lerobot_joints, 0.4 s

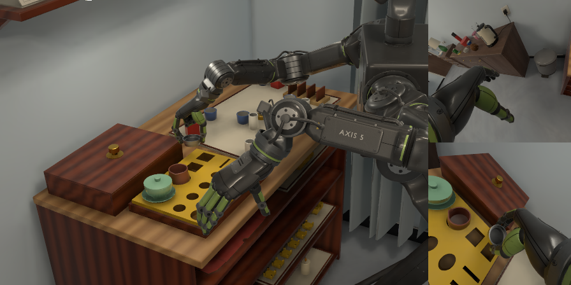R joints 57 30 -57 93 36 -84 57, 571 -131 910, -6 7 -100, 99 -10 -7, 47, tips 15 14 125, 24 76 125, 5 76 125, -10 42 56, -22 42 51. L joints 60 113 -47 122 84 -67 41, 342 490 1097, 0 0 -100, -92 -38 0, 96, tips 15 12 123, 21 -106 124, 4 -106 125, -13 -107 122, -28 -104 102. Torso joints 423. Base. Camera 185 1368 1750, 18 -86 -49, -98 -18 -6
{"right_j1.pos": 57.4, "right_j2.pos": 29.7, "right_j3.pos": -56.8, "right_j4.pos": 93.2, "right_j5.pos": 36.2, "right_j6.pos": -83.9, "right_j7.pos": 56.5, "right_grip.pos": 49, "right_thumb_x.pos": 15.0, "right_thumb_y.pos": 14.0, "right_thumb_z.pos": 124.5, "right_index_x.pos": 24.4, "right_index_y.pos": 76.5, "right_index_z.pos": 125.4, "right_middle_x.pos": 5.4, "right_middle_y.pos": 76.4, "right_middle_z.pos": 125.1, "right_ring_x.pos": -10.2, "right_ring_y.pos": 42.5, "right_ring_z.pos": 56.1, "right_little_x.pos": -22.0, "right_little_y.pos": 42.2, "right_little_z.pos": 50.8, "left_j1.pos": 60.3, "left_j2.pos": 112.6, "left_j3.pos": -47.0, "left_j4.pos": 122.2, "left_j5.pos": 84.2, "left_j6.pos": -67.5, "left_j7.pos": 40.7, "left_grip.pos": 100, "left_thumb_x.pos": 15.0, "left_thumb_y.pos": 12.0, "left_thumb_z.pos": 123.1, "left_index_x.pos": 21.1, "left_index_y.pos": -105.7, "left_index_z.pos": 124.2, "left_middle_x.pos": 4.0, "left_middle_y.pos": -106.2, "left_middle_z.pos": 125.3, "left_ring_x.pos": -12.5, "left_ring_y.pos": -106.9, "left_ring_z.pos": 121.5, "left_little_x.pos": -28.1, "left_little_y.pos": -104.4, "left_little_z.pos": 102.2, "t1.pos": 423.0, "forward.pos": 0.0, "left.pos": 0.0, "turn_left.pos": 0.0}

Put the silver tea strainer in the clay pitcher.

{"right_j1.pos": 61.4, "right_j2.pos": 17.3, "right_j3.pos": -60.5, "right_j4.pos": 82.5, "right_j5.pos": 34.7, "right_j6.pos": -82.6, "right_j7.pos": 57.0, "right_grip.pos": 34, "right_thumb_x.pos": 17.8, "right_thumb_y.pos": 47.1, "right_thumb_z.pos": 116.4, "right_index_x.pos": 22.4, "right_index_y.pos": 60.5, "right_index_z.pos": 122.3, "right_middle_x.pos": 5.8, "right_middle_y.pos": 60.7, "right_middle_z.pos": 120.8, "right_ring_x.pos": -10.3, "right_ring_y.pos": 42.7, "right_ring_z.pos": 56.0, "right_little_x.pos": -21.6, "right_little_y.pos": 42.2, "right_little_z.pos": 50.6, "left_j1.pos": 60.3, "left_j2.pos": 112.8, "left_j3.pos": -47.3, "left_j4.pos": 122.5, "left_j5.pos": 84.0, "left_j6.pos": -67.3, "left_j7.pos": 40.9, "left_grip.pos": 100, "left_thumb_x.pos": 15.0, "left_thumb_y.pos": 12.0, "left_thumb_z.pos": 123.1, "left_index_x.pos": 21.1, "left_index_y.pos": -105.6, "left_index_z.pos": 124.2, "left_middle_x.pos": 3.9, "left_middle_y.pos": -106.2, "left_middle_z.pos": 125.3, "left_ring_x.pos": -12.6, "left_ring_y.pos": -106.9, "left_ring_z.pos": 121.5, "left_little_x.pos": -28.2, "left_little_y.pos": -104.4, "left_little_z.pos": 102.2, "t1.pos": 424.5, "forward.pos": 0.0, "left.pos": -0.1, "turn_left.pos": 0.0}
